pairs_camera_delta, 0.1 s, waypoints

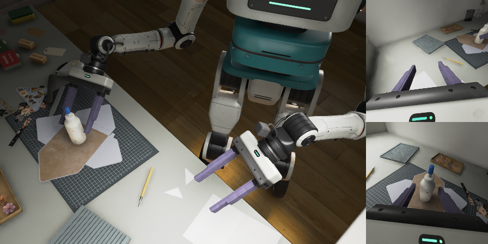R -328 10 1024, -31 95 -3, -92 -30 24, 76. L 60 169 808, -78 59 21, -39 -72 58, 76. Camera 873, 0 -62 -78

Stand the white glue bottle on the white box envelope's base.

R: position x=+12 y=-38 z=+0 rotation rx=+0.0 ry=+0.1 rz=-0.1 | L: position x=+0 y=+0 z=+0 rotation rx=+0.2 ry=+0.3 rz=+0.1
